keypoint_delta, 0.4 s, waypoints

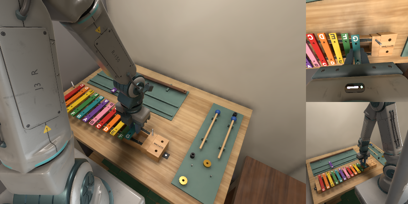R -65 543 370, 0 100 0, 85 0 -53, 20. Camera 1436, 0 73 68, 100 -1 0

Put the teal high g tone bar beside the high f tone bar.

R500506499505499497495499503
